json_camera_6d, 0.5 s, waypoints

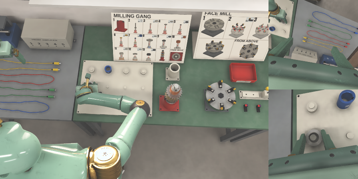R -255 -30 1369, -5 -31 95, 100 -8 3, 44. L -519 -115 991, 1 34 94, -100 6 -1, 110. Base. Camera 1301, -1 -34 -94
{"right": {"position": [-0.255, -0.030, 1.369], "rotation": [-0.066, -0.947, -0.315, 0.996, -0.079, 0.030], "gripper": 0.044}, "left": {"position": [-0.519, -0.115, 0.991], "rotation": [0.053, 0.939, -0.341, -0.998, 0.055, -0.005], "gripper": 0.110}, "base": [0.000, 0.000, 0.000]}

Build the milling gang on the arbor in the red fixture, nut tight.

{"right": {"position": [-0.206, -0.048, 1.285], "rotation": [0.019, -0.948, -0.318, 1.000, 0.023, -0.007], "gripper": 0.034}, "left": {"position": [-0.518, -0.115, 0.991], "rotation": [0.053, 0.939, -0.340, -0.998, 0.055, -0.005], "gripper": 0.110}, "base": [0.000, 0.000, 0.000]}
